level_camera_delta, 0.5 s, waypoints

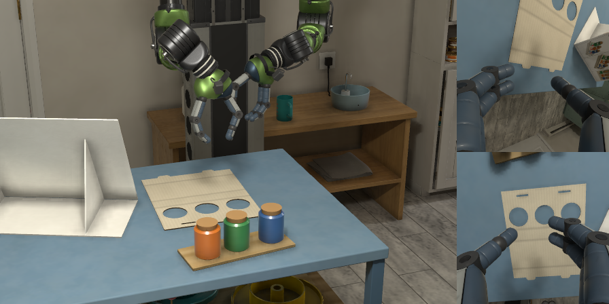R -32 622 1654, 7 97 -24, -96 0 -29, 39, tips 0 -28 145, 12 27 147, -12 27 147. L 30 643 1891, -43 81 -41, -73 -57 -37, 46, tips 0 32 146, 12 -31 147, -12 -31 147. Base. Camera 807, 0 37 93, 100 1 0

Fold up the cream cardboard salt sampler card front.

R505627497525500508501t500500500i500501500m500501500 L479607490514510506500t500500500i500500500m500500500 B500500500
